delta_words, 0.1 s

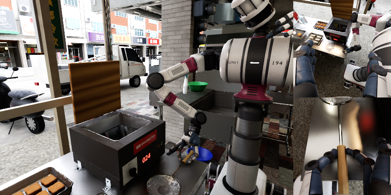R 185 526 756, -41 72 -56, -82 -1 58, 15, tips 0 -19 144, 23 85 142, 0 14 145, -23 101 131. L 466 -68 645, -78 56 26, 36 8 93, 126, tips 0 76 145, 23 -74 147, 0 -74 147, -23 -74 147. Camera 542, 0 25 97, 100 2 0

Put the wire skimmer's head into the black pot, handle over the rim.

R left 1 down 4 away 1 tipaway 0 close 15t500523489i500496502m500467482r500495504 L left 1
